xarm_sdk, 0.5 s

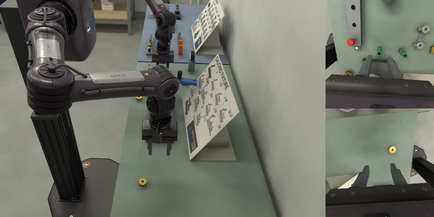R 411 -368 1044, 0 0 -100, -100 0 0, 50. L 412 263 954, -1 0 -100, 100 0 -1, 36. Base. Camera 416 -1001 1754, 0 77 -64, 100 2 3
right.set_servo_cartesian([411.3, -368.4, 1043.7, 179.9, -0.2, -89.9])
right.set_gripper_position(383)
left.set_servo_cartesian([411.6, 262.8, 954.4, -179.7, 0.0, 89.9])
left.set_gripper_position(280)
base.move(0.0, 0.0, 0.0)

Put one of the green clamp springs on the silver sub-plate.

right.set_servo_cartesian([410.8, -368.7, 1043.5, 179.9, -0.1, -89.9])
left.set_servo_cartesian([410.7, 263.0, 944.8, -180.0, 0.0, 90.0])
base.move(0.1, 0.1, 0.0)
